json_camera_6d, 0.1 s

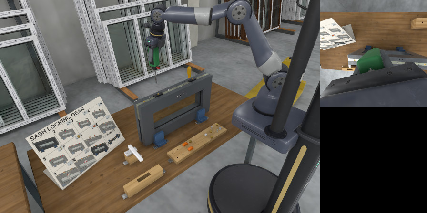R -35 -258 1105, -14 73 67, 57 -50 65, 42. Base. Camera 1629, -6 -82 -57
{"arm": {"position": [-0.035, -0.258, 1.105], "rotation": [-0.808, -0.478, 0.344, 0.572, -0.495, 0.654], "gripper": 0.042}, "base": [0.000, 0.000, 0.000]}

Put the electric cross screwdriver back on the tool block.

{"arm": {"position": [-0.015, -0.264, 1.153], "rotation": [-0.783, -0.505, 0.364, 0.607, -0.488, 0.628], "gripper": 0.032}, "base": [0.000, 0.000, 0.000]}
